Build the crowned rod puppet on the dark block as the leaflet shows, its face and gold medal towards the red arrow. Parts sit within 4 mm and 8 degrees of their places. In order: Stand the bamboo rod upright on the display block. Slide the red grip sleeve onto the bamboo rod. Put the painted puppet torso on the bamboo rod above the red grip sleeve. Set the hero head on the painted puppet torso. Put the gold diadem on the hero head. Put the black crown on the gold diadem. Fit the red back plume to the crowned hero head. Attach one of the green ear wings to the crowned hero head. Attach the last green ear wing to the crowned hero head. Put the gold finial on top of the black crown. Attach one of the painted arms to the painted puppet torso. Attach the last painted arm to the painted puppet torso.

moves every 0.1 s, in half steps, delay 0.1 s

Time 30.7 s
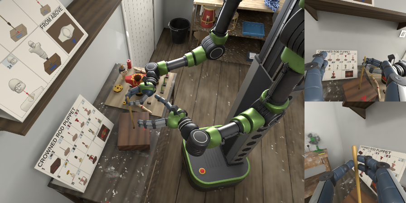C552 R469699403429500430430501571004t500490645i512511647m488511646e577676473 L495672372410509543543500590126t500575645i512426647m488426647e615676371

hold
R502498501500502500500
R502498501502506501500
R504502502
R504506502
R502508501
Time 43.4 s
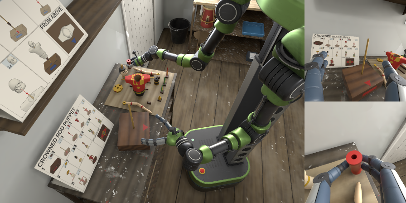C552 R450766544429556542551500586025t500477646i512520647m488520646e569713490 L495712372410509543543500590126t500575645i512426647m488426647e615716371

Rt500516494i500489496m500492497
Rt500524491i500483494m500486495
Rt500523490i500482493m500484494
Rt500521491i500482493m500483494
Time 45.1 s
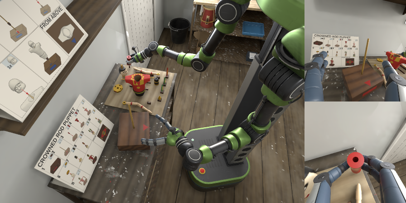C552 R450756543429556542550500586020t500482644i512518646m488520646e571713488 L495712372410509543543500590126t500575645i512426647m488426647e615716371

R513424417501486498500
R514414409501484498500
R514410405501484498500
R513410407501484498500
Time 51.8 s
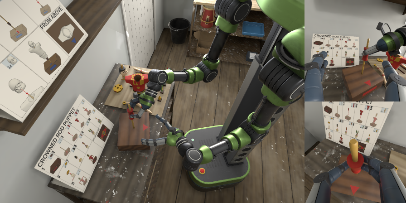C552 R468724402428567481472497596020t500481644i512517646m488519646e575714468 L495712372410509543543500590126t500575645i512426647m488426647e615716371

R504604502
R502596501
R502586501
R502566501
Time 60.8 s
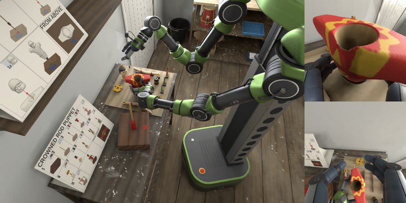C552 R457692482430571507510500599043t500469646i512530646m488530647e559711482 L472754478452547574584500555078t500549645i512452646m488455647e557698392

L504458497
L504458497
L504462497
L503474499
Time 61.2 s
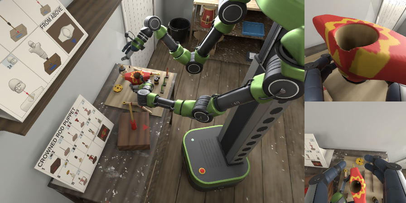C552 R457692482430571507510500599043t500469646i512530646m488530647e559711482 L472747478452547574584500555078t500549645i512452646m488455647e559700390

hold
hold
hold
L501478483500492500500
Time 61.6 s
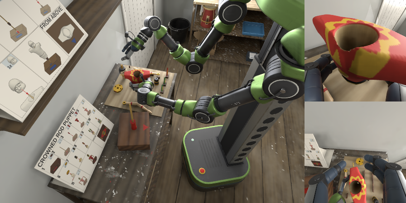C552 R457692482430571507510500599043t500469646i512530646m488530647e559711482 L472745478452547574584500555078t500549645i512452646m488455647e560700390

L503458466500480500500
L503436446500468500500
L505418434500460500500
L503408424500454500500
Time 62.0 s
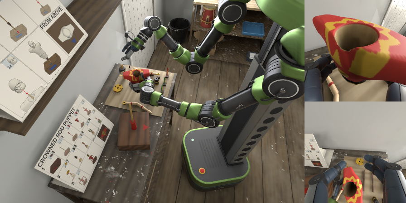C552 R457692482430571507510500599043t500469646i512530646m488530647e559711482 L471737472443548567576500565078t500549645i512452646m488455647e567705387

L502404421500452500500
L502402421502452501500
L502402421502450501500
L500404420500450500500
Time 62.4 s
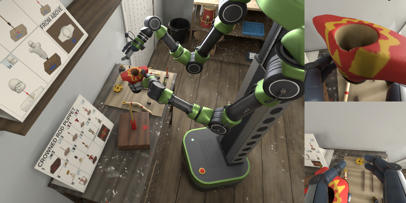C552 R457692481430571507510500599043t500469646i512530646m488530647e559711482 L471720457426548547554500584078t500549645i512452646m488455647e579711381

L501406419500450500500
L500406416500448500500
L500410416500446500500
L499412413499444502500
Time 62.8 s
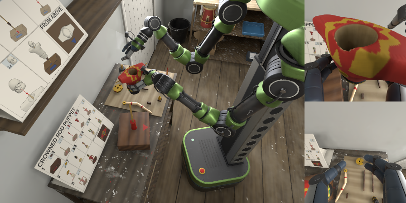C552 R457692481430571507510500599043t500469646i512530646m488530647e559711482 L471704442416549522525499597078t500549645i512452646m488455647e584713378

L498416411499444502500
L497418408500442500500
L496420405498440499500
L496420405498438499500
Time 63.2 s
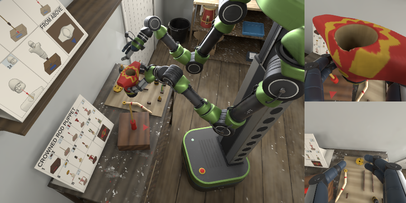C552 R457692481430571507510500599043t500469646i512530646m488530647e559711482 L470689425413549493491499600078t500549645i512452646m488455647e584712379

L497424408498440499500
L496432414498444499500
L497446423498450499500
L498478444498464499500
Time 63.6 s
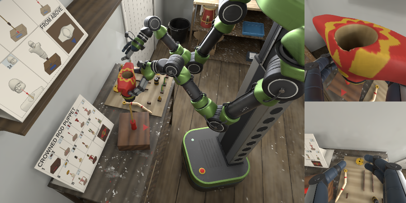C552 R457692481430571507510500599043t500469646i512530646m488530647e559711482 L470677409422549463457500590078t500549645i512452646m488455647e577710383

L500508467498480499500
L502518487
hold
L503502499499498502500
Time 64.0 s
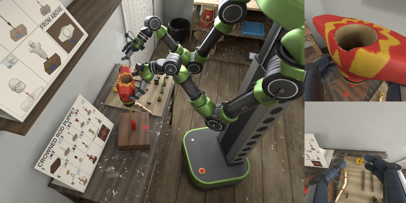C552 R457692481430571507510500599043t500469646i512530646m488530647e559711482 L470677403427550453446500584078t500549645i512452646m488455647e575709384

hold
hold
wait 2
L503500499
L502504501
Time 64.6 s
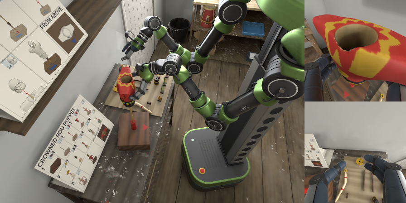C552 R457692481430571507510500599043t500469646i512530646m488530647e559711482 L469678403427549452445500584078t500549645i512452646m488455647e576709384

L502508501
L503510499
L504510497
L504510497
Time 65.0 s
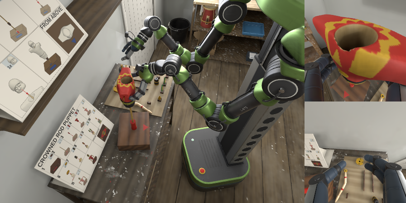C552 R457692482430571507510500599043t500469646i512530646m488530647e559711482 L469679403427549452445500584078t500549645i512452646m488455647e576709384

L503508499
L503506499
L503508499
L504508497
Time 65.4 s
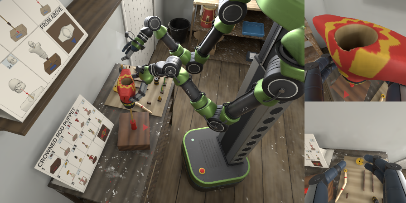C552 R457692481430571507510500599043t500469646i512530646m488530647e559711482 L469681403427549452445500584078t500549645i512452646m488455647e578710383

L504510497
L503510499
L503510499
L503508499
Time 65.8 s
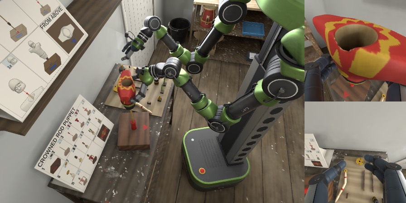C552 R457692481430571507510500599043t500469646i512530646m488530647e559711482 L469683403427549452445500584078t500549645i512452646m488455647e579710383

hold
hold
hold
L504524497501500498500
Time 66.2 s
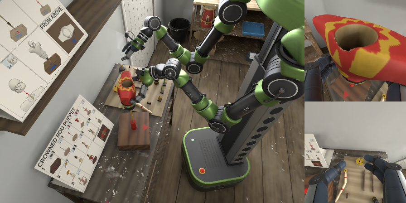C552 R457692481430571507510500599043t500469646i512530646m488530647e559711482 L469685403427549452445500584078t500549645i512452646m488455647e579710382

L502554496
L499584497
L499598497
L501604498
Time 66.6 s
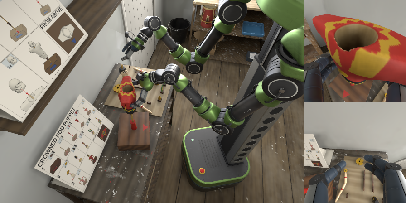C552 R457692481430571507510500599043t500469646i512530646m488530647e559711482 L469695403428550452445501584078t500549645i512452646m488455647e583712380

L504606497
L505600498
L505590498
L503568499
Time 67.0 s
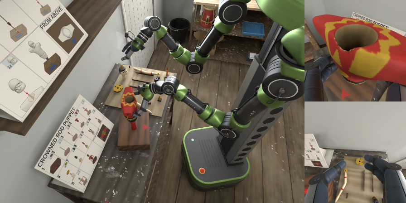C552 R457692481430571507510500599043t500469646i512530646m488530647e559711482 L469712403428550452445501584078t500549645i512452646m488455647e590714376

L503548499500500500500
L503524499
hold
hold
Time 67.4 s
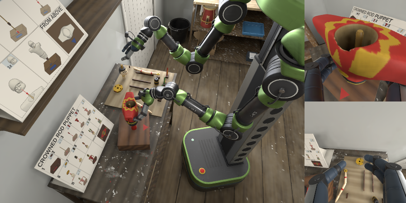C552 R457692481430571507510500599043t500469646i512530646m488530647e559711482 L469722403428550452445501584078t500549645i512452646m488455647e593715375

L503502499
hold
hold
L501502498
L500502500
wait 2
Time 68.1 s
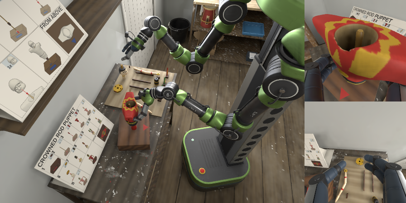C552 R457692481430571507510500599043t500469646i512530646m488530647e559711482 L469722403428549452445501584078t500549645i512452646m488455647e593715375

hold
L501504498502500501500
hold
hold
hold
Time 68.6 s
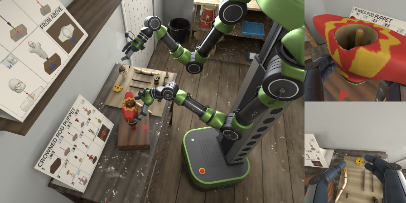C552 R457692481430571507510500599043t500469646i512530646m488530647e559711482 L468722403427549452445500584078t500549645i512452646m488455647e593715375

L503498499500500500500
hold
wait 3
L503498499
hold
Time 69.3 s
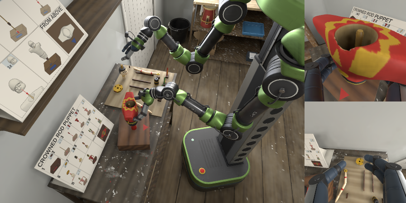C552 R457692481430571507510500599043t500469646i512530646m488530647e559711482 L469722403427549452445501584078t500549645i512452646m488455647e593715375

hold
Lt500481499i500516499m500515499
Lt500495500i500505500m500504500
Lt500501500i500499500m500499500
Lt500502500i500498500m500498500
Lt500503500i500497500m500497500
Lt500504500i500496500m500495500
Lt500512500i500488500m500486500
Lt500510500i500490500m500488500
Lt500507500i500493500
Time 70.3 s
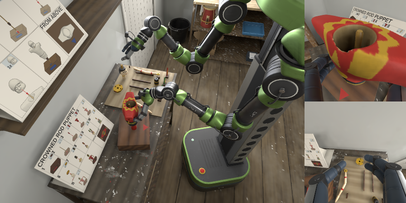C552 R457692481430571507510500599043t500469646i512530646m488530647e559711482 L469722403427549452445500584097t500558645i512443647m488444647e593715375

hold
R504504502t500495500i500505501m500505500 L506498501
R503520512500502500500t500487500i500513501m500513500 L523490513
R501542525500504500500t500487500i500513500m500513500 L540478523502500501500
R501568540500508500500 L560464528501504503500
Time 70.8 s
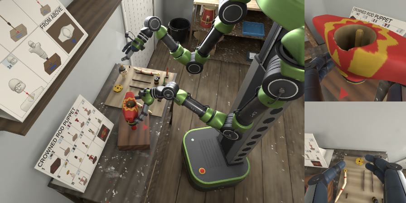C552 R457693482430571508510500599051t500465646i512534647m488534647e560711482 L470721404427549452445500584106t500562645i512439647m488439647e593715375

R502586552500508500500 L570458520501508507500
R500598560500510500500 L572460497499518515500
R499602562502510501500 L571464472499528521500
R499602562502510501500 L568470455499534526500
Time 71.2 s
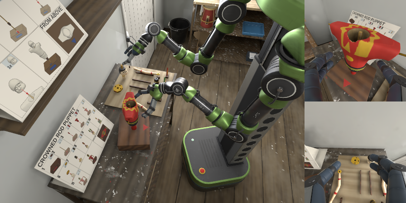C552 R456707491431571511515500599069t500456646i512543647m488543647e568713482 L481715407423546456450498586106t500562645i512439647m488439647e601716371

R500600560502510501500 L562472448498536528500
R502594556499510502500 L554474448498532528500
R501590554500508500500 L545474453499530526500
R499580548500508500500 L537478455500528524500
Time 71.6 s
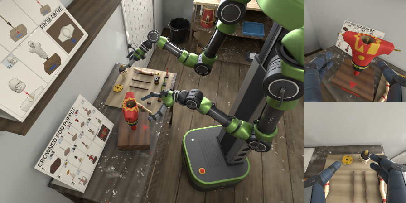C552 R456725502431571515521500598070t500456646i512543647m488543647e574715482 L491710400409533474470493595106t500562645i512439647m488439647e622715360

R495572542500506500500 L529478458499526521500
R491568538500506500500 L524480458499524521500
R485558531 L520478458500528524500
R481546522502504501500 L515474454500532529500
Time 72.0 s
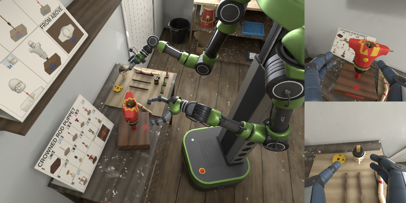C552 R455738510432571517524500597070t500456646i512543647m488543647e575715483 L496706393403522488486491599106t500562645i512439647m488439647e636711360

R485528513 L510468451499536530500
R493514506 L504466449500536533500
L498468448501536531500
L492470447499536530500
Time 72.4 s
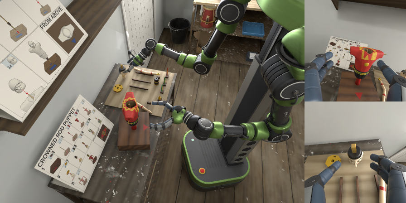C552 R452746513432571519526500597070t500456646i512543647m488543647e572714484 L498702386400507507507491599106t500562645i512439647m488439647e637711370

L487470447498536528500
L485472448498534528500
L485476457498530523500
L489482468499524517500
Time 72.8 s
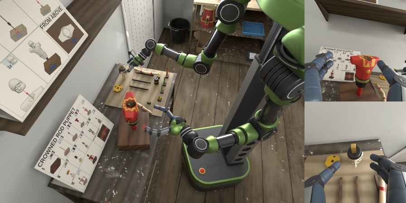C552 R452746514432571519526499596070t500456646i512543647m488543647e572714484 L497696376406487532533496594106t500562645i512439647m488439647e623714374

L493488481499514511500
R503498499
hold
hold
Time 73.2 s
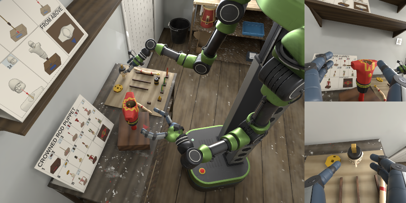C552 R452746513432571519526499596070t500456646i512543647m488543647e573714484 L495693372412479542543499590106t500562645i512439647m488439647e614716370

hold
hold
L503500499
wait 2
L502500501
hold
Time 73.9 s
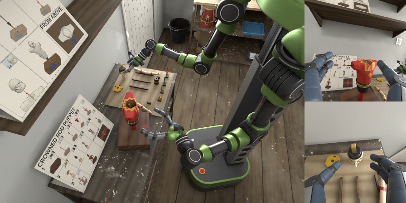C552 R452746513432571519526499596070t500456646i512543647m488543647e573714484 L495693372412479542543500590106t500562645i512439647m488439647e614716370

hold
R486512502
R472526507
R463534509
R464534510
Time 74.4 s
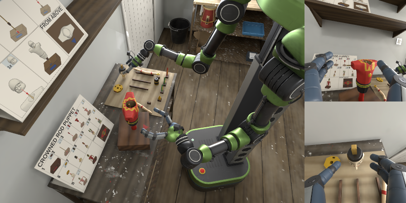C552 R449749514432571519526499596070t500456646i512543647m488543647e571714485 L495693372411479542543500590106t500562645i512439647m488439647e614716370

R469532510
R474528508
R484516506
R493508501
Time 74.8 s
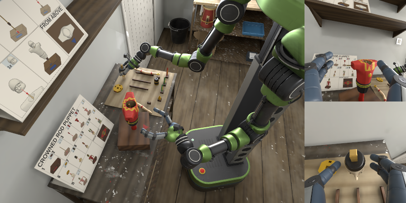C552 R443755516432571519526499596070t500456646i512543647m488543647e565712487 L495693372411479542543500590106t500562645i512439647m488439647e614716370

R500500500
Rt500504500i500496500m500496500
Ri500495500m500495500
Rt500504500i500495500
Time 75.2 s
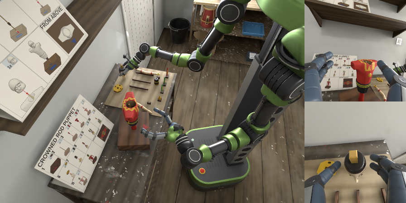C552 R442756516432571519526499596069t500457646i512543646m488542647e564712487 L495693372411479542543500590106t500562645i512439647m488439647e614716370

Rt500505500i500495500m500495500
Rt500505500i500495500m500495500 L503498499
Rt500505500i500495500m500495500
Rt500505500i500495500m500495500
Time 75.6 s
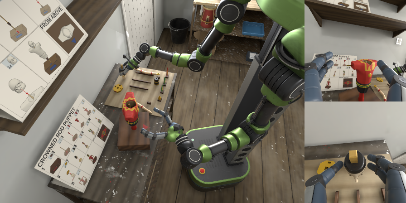C552 R442756516432571519526499596057t500462646i512537647m488536647e564712487 L495693372411479542543500590106t500562645i512439647m488439647e614716370

Rt500505500i500495500m500495500
Rt500506500i500495500m500495500
Rt500501499i500499500m500499500
Rt500510498i500494499m500493499
Rt500519494i500487497m500485496
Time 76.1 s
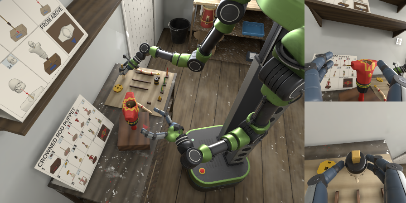C552 R442756516432571519526499596049t500466646i512532647m488533647e564712487 L495693372411479542543500590106t500562645i512439647m488439647e614716370

R501496498t500525492i500481495m500480495
R501484498
R501470498i500480495m500478494
R501460498
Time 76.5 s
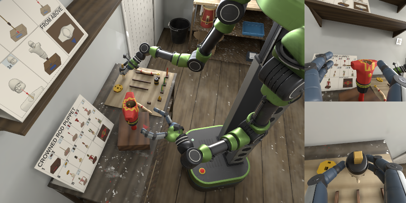C552 R442755516432571519526499596045t500470644i512531646m488533647e564712487 L495693372411479542543500590106t500562645i512439647m488439647e614716370

R501456498
R501458498497500501500
R502462501
R502474501t500520494m500478494
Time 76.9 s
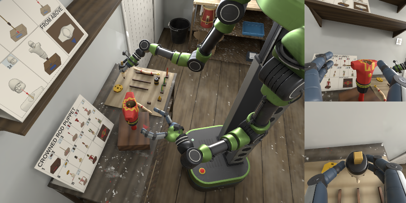C552 R442748516432571519526499596037t500473644i512526646m488530646e564712487 L495693372411479542543500590106t500562645i512439647m488439647e614716370

Ri500492498m500477494
Rt500509499i500496500m500481496
Rt500502501i500498501m500497501
Rt500503501i500495500m500499502
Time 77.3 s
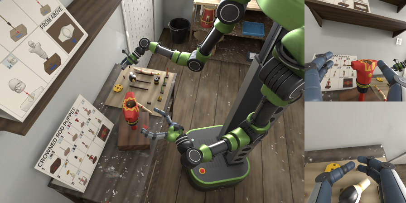C552 R442745516432571518526500596003t500491639i512513642m488510641e563712488 L495693372411479542543500590106t500562645i512439647m488439647e614716370

Rt500494506i500502504m500505505
Rt500495505i500502503m500503504
Rt500496504i500501503m500501503
Ri500500501m500500501
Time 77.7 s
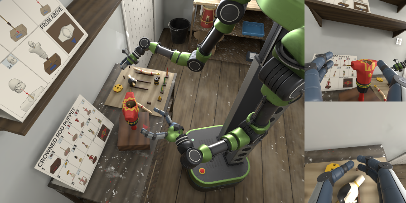C552 R442745516432571518526500596009t500487644i512513646m488513646e563712488 L495693372411479542543500590106t500562645i512439647m488439647e614716370

Rt500488500i500510500m500511500
Rt500480500i500519500m500520500
Rt500474500i500523500m500526500
Rt500478500i500523500m500522500
Ri500515500
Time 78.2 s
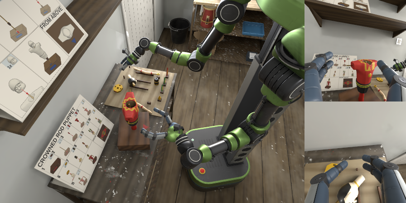C552 R442745516432571518526500596042t500470645i512528647m488529647e564712488 L495693372411479542543500590106t500562645i512439647m488439647e614716370

hold
hold
hold
R515496496
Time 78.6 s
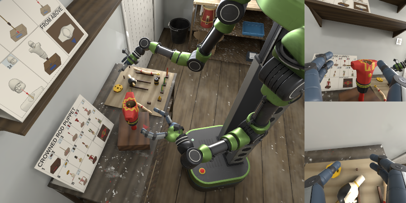C552 R442745516432571518526500596069t500456645i512543647m488542647e564712488 L495693372411479542543500590106t500562645i512439647m488439647e614716370

R533496491
R548496487
R553496486
R542496487502500501500
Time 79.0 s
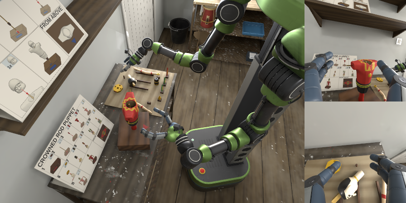C552 R448745515432571518526500596070t500456645i512543647m488543647e568713486 L495693372411479542543500590106t500562645i512439647m488439647e614716370

R523496493
R508498497
hold
hold
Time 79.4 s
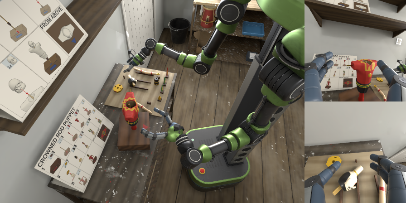C552 R451745513432570519526500596070t500456645i512543647m488543647e572714484 L495693372411479542543500590106t500562645i512439647m488439647e614716370

R504496502 L501498503499500502500t500499500i500501500m500501500
R512480512500498500500 L499492517490504511500t500490500i500509500m500509500
R523460526500496500500 L491488538481508522500t500488500i500512500m500512500
R532436544500492500500 L482480560468512534500t500488500i500512500m500512500
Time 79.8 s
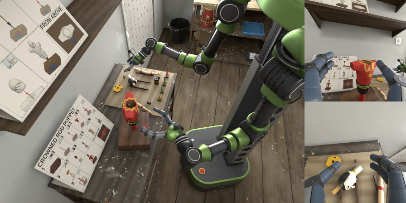C552 R452743515432571519526500597070t500456645i512543647m488543647e572714484 L495693374413477543544504590097t500557645i512443647m488444647e614716370

R541420557498488499500 L477476577461516541500t500498500i500502500m500501500
R546408566498486499500 L474472587455518547500t500489500i500508500m500508500
R549404570500486500500 L473470589453518548500t500498500i500501500m500501500
R548406567500486500500 L474468592452520550500t500489500i500509500m500509500
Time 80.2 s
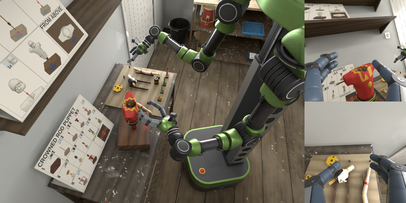C552 R459729525430571513519500598070t500456645i512543647m488543647e571713488 L490688388425469558546537581078t500547646i512452647m488452647e606716367

R546410562500488500500 L474468592452520550500t500501500i500501500m500501500
R538426551501490498500 L472468591452520550500i500501500m500501500
R528446538501492498500 L472468591452518550500
R517468521 L473468589452518550500
